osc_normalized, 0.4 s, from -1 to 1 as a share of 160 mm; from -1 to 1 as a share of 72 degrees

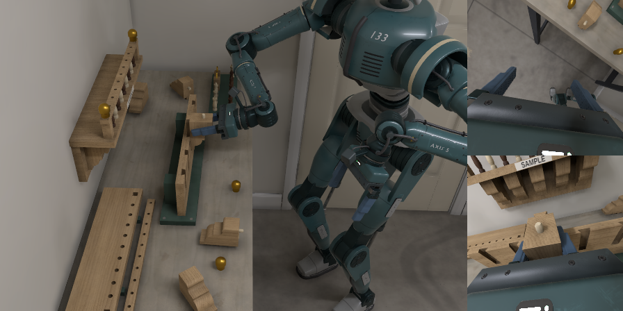R 562 -150 173, 84 -49 -26, -50 -87 1, 44. L 396 330 221, 35 -5 -93, -18 -98 -1, 110. Base. Camera 1068 970 1094, -38 -67 -64, -88 48 2

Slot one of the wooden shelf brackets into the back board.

[0.000, -0.001, -0.257, 0.000, 0.000, 0.000, 0.37, 0.000, 0.000, 0.000, 0.000, 0.000, 0.000, -1.00, 0.000, 0.000, 0.000]
